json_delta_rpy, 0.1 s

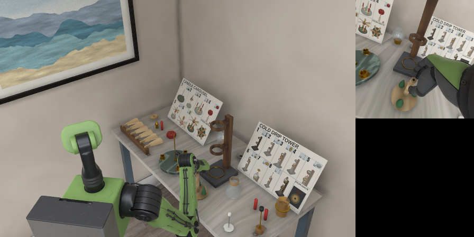R 552 -283 874, 19 17 -97, 67 -75 0, 30, tips 15 25 124, 23 69 125, 6 69 125, -10 40 66. Base. Camera -694 -455 2052, 81 17 -55, 18 -98 -4

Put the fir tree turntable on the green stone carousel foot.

{"arm": {"position": {"x": 0.1, "y": 0.1, "z": -1.2}, "rotation": {"roll": -0.1, "pitch": 0.1, "yaw": 0.2}, "grip": 0.25, "thumb": {"thumb_x": 0.1, "thumb_y": 1.0, "thumb_z": 0.0}, "index": {"index_x": 0.0, "index_y": -2.2, "index_z": 0.0}, "middle": {"middle_x": 0.0, "middle_y": -2.2, "middle_z": 0.0}}}
